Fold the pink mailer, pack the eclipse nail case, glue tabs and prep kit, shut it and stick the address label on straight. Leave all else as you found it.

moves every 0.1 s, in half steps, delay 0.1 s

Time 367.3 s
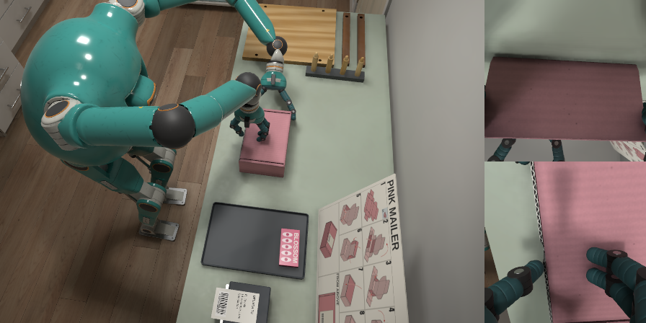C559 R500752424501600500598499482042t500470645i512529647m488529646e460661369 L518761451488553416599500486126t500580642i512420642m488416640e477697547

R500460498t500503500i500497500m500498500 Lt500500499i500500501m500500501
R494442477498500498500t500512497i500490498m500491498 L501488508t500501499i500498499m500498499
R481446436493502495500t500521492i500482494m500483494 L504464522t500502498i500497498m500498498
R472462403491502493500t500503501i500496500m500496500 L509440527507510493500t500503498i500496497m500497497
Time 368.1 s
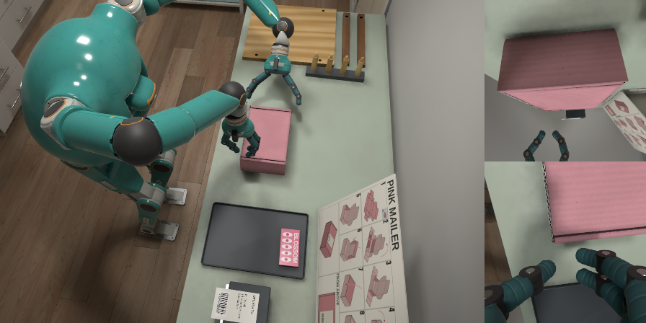C559 R492740395509599492598489481013t500485643i512516645m488516645e441650345 L521745457481566427593487465126t500593632i512407635m488405633e478682545

R487500458t500494503i500504502m500504502 L504484501510516488500i500496498e507476481
Rt500496502
Ri500503501 L502500502i500499499
Rm500501500
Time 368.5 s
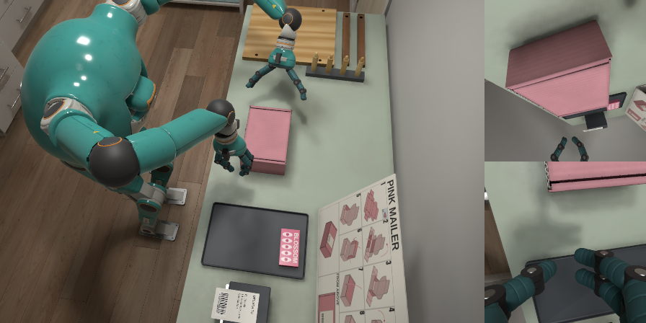C559 R489740386511599489597487481020t500481645i512518647m488518647e437650341 L522742458479573434587483453126t500598629i512401631m488402631e479679542

hold
L498502498
L498502498
hold
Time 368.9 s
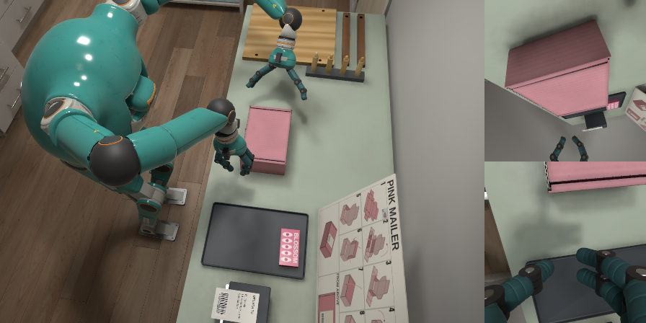C559 R489739386511599489597487481022t500480646i512519647m488519646e437650341 L522742457479573434587483454126t500598628i512403632m488402631e479679542

L500500498
hold
hold
R487500447495502495500e465496471 L505486493512518486500t500496504i500505503m500505503
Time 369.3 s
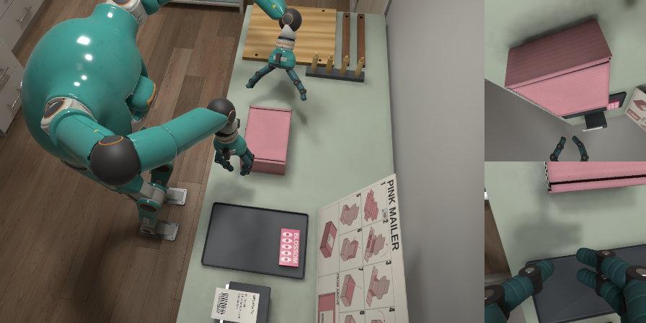C559 R489740386511599489597487481022t500480646i512519647m488519646e437650341 L522742457480573434587483454126t500598628i512403632m488402631e479679542

R472498395490502491500e429502439 L510474486524536472500t500489509i500513508m500513508
R463498374490502489500e410516426 L510468476527544465500t500488509i500513508m500513508
R463500374488502490500e406536425 L509474472527544465500t500488509i500511507m500511507
R463500378488502490500 L510482474529542467500t500489508i500511508m500512508
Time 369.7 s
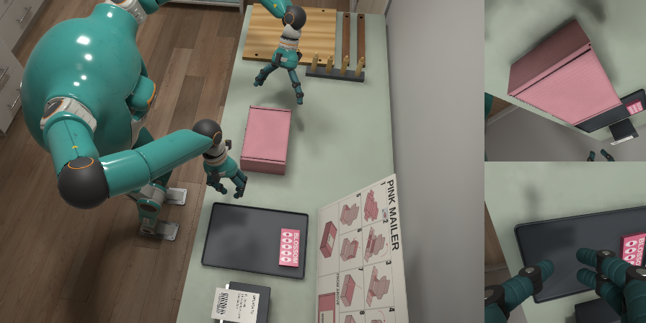C559 R482739361518597482596478481022t500480646i512519647m488519646e419654326 L524736453482588455563476426126t500587638i512415640m488415639e482671530

R466498380488502490500 L511480472529542467500t500490507i500510507m500510507
R465500378488502490500 L509482468527544467500t500488505i500511505m500511505
R465500378488502490500 L507484466527544467500t500489503i500515503m500513503
R463498378486502490500 L507486466527542465500t500492501i500513501m500512501
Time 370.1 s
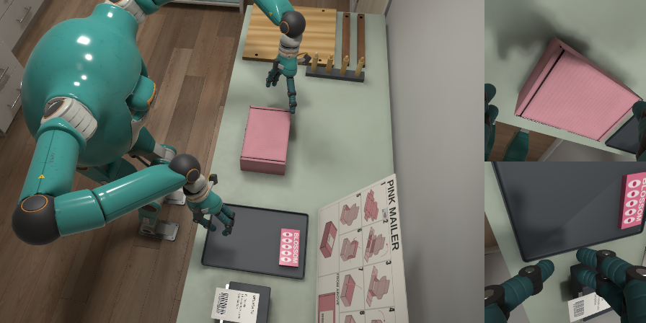C559 R475739334526593474593469482022t500480646i512519647m488519646e396665315 L526733447495598479529482406126t500573646i512429647m488429646e482664517

R463498378486502490500 L507486466527542465500i500512500m500512500
R466498380488502490500 L507488466527542467500t500498500i500511500m500511500
R469498388488502490500 L507490468525540469500t500492500i500511500m500511500e487472447
R474500407490502491500 L504492475520532474500t500490500i500511500m500512500
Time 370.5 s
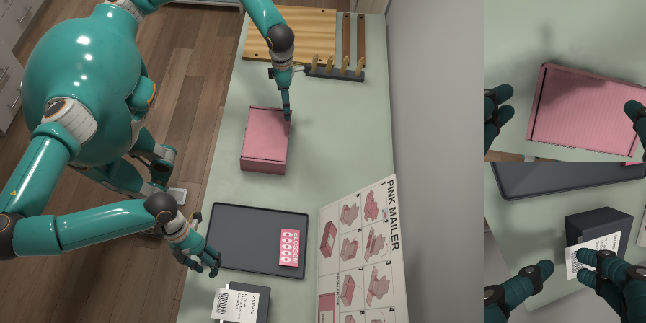C559 R468738308532588466591461484022t500480646i512519647m488519646e377674313 L529730440516599498495498400106t500567646i512444647m488443647e481658505

R478500431493500495500 L503492483515522481500t500490500i500511500m500512500
R488498464495500497500 L503496491509512490500t500491500i500511500m500512500
R498498490 Lt500492500i500511500m500512500
Lt500491500i500511500m500512500
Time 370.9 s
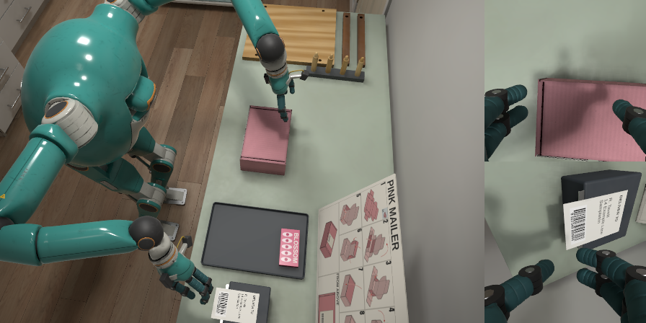C559 R465738298535586463589458485022t500480646i512519647m488519646e371676314 L529729438525597503484507402080t500554646i512457647m488458647e480656501

Lt500490500i500512500m500512500
Lt500490500i500511500m500511500
Lt500490500i500505500m500505500
Lt500491500i500505500m500504500
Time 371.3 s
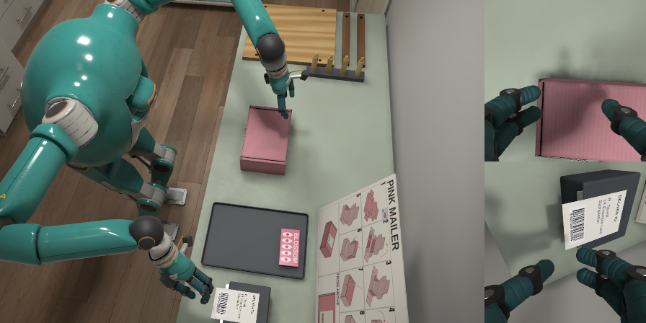C559 R465738298535586463589458485022t500480646i512519647m488519646e371676314 L529729438525597502484507401056t500543646i512469647m488470647e480656501

L500500502t500489500
Lt500496500i500502500m500501500
Lt500493498i500507498m500507498
Lt500496500i500500499m500501500
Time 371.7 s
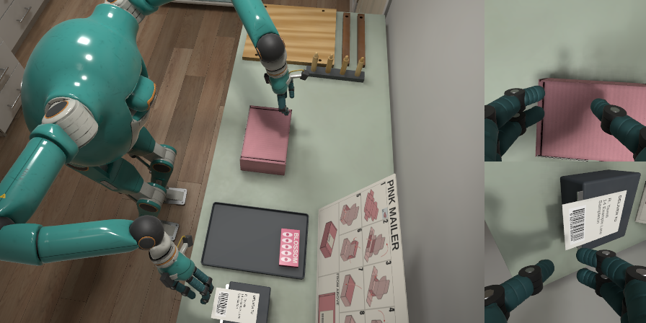C559 R465738298535586463589458485022t500480646i512519647m488519646e372676314 L529729438525597502484506401044t500534646i512473647m488473646e480656501

Lt500493499i500504499m500504499
R506514497499500492500 Lt500498501i500497501m500497501
R513538496497500480500 Lt500499500
R519558495495500470500e494494501
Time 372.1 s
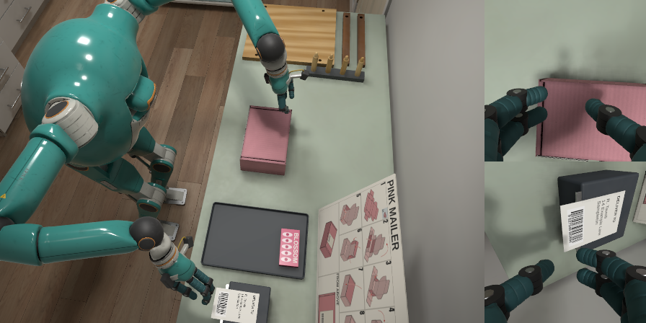C559 R467742298540583462586451485022t500480646i512519647m488519646e371676314 L529729438525597502484506401039t500529646i512473647m488473647e480656501

R525564494492500465500e514484500 Lm500499500
R530560495494498466500e530482497
R536540498498496478500e542488495
R538516496498498490500
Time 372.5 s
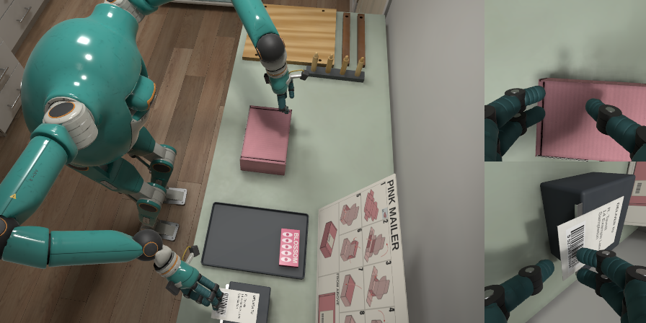C559 R474753296558571459573433488022t500480646i512519647m488519646e377673313 L529729438525597502484506401040t500529645i512472647m488472647e479656501

R524504498
R508502499
hold
hold
hold
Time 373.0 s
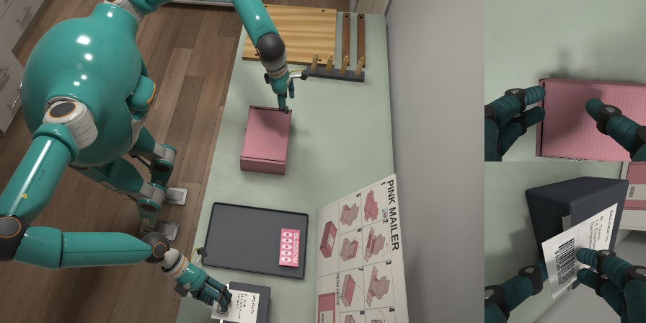C559 R477754296559570459572432489022t500480646i512519647m488519646e381672313 L529729438525597502484506401040t500529645i512472647m488472647e479656501

Rt500501500i500499500
R498496500t500505500i500495500m500495500
R496494501
R496496501t500505500i500495500m500495500
R496496501t500505500i500495500m500495500
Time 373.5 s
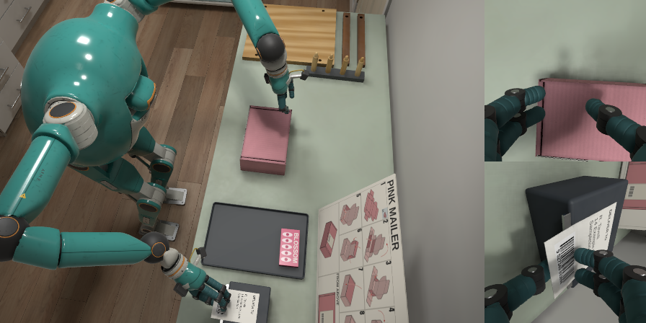C559 R477753296559570459572432489013t500485646i512515647m488515647e379672313 L529729438525597502484506401040t500529645i512472647m488472647e479656501

R496496501t500505500i500495500m500495500
R496496501t500505500i500495500m500495500
R496494501t500505500i500495500m500495500
R496494501t500506500i500499500m500495500
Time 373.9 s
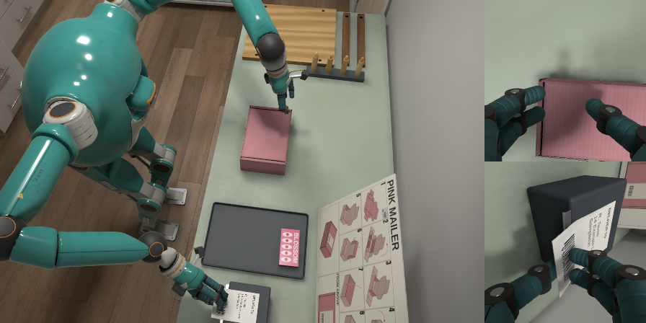C559 R476752296559570459572432489004t500490646i512511647m488510647e378673313 L529729438525597502484506401040t500529645i512472647m488472647e479656501

Rt500500499i500500499m500495500
Rt500509495i500490496m500493497
Rt500519489i500481492m500486493
Rt500527483i500477488m500480488
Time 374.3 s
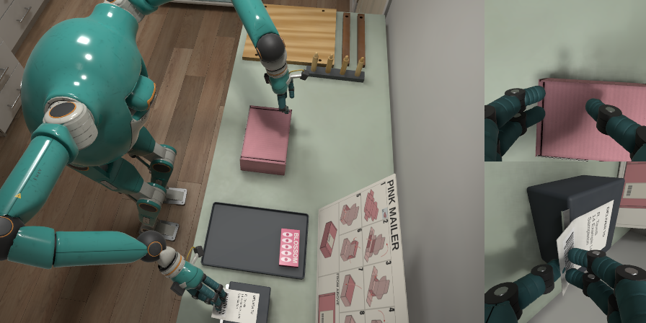C559 R476752296559569459572432489000t500493645i512509646m488506647e377673313 L529729438525597502484506401040t500529645i512472647m488472647e479656501

R498498500t500525484i500478489
R502478500501500496500m500480489
R502454500501500492500t500524485
R496432501498500490500m500480489
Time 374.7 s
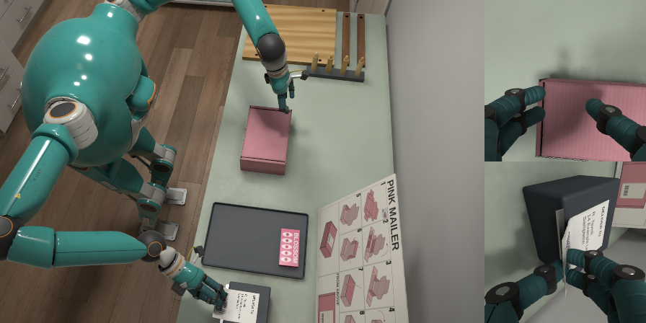C559 R477748296561568459571430489000t500495644i512507646m488506646e374673314 L529729438524597502484506401040t500529645i512472647m488472647e480656501

R491418508499500492500t500522486
R489420532499500494500
R493430564499500496500
R515458591499500496500
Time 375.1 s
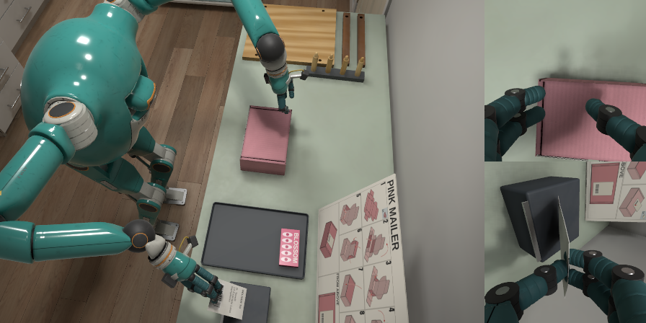C559 R475731301565564459567426489000t500495644i512507646m488506646e365673316 L529729438525597502484506401040t500529645i512472647m488472647e479656501

R538488607499500494500
R550502613499500494500
R550504615499500494500t500522487m500479488
R550502615499500494500
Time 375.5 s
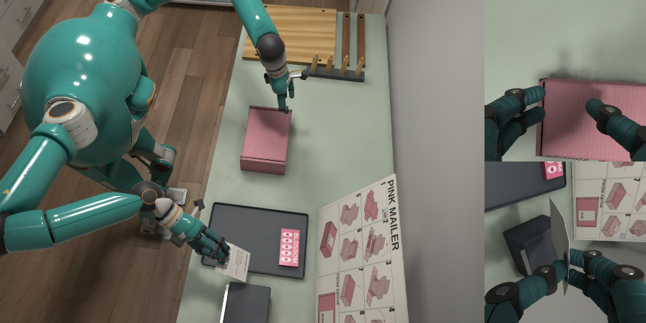C559 R483728324567561458564423490000t500495644i512507646m488506646e384670313 L529729438524597503484507401040t500529645i512472647m488472647e479656501

R548500616499500494500e638480515
R546502618499500496500
R546500618499500494500
R540502619501500494500
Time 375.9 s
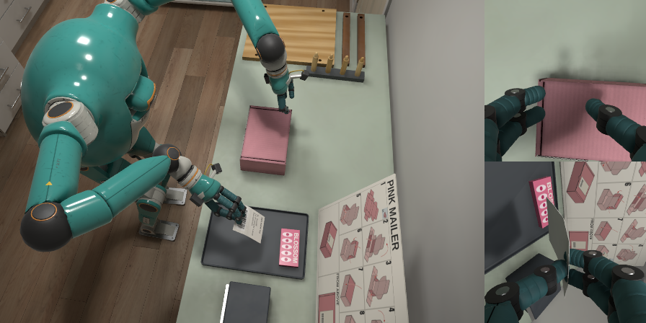C559 R493728350570558458560421491000t500495644i512507646m488506646e416666320 L529729438525597503484507401040t500529645i512472647m488472647e480656501

R534502620499500494500e634490573
R530500621499500494500e627492590
R527500623499500494500e616496596
R523500624499498494500
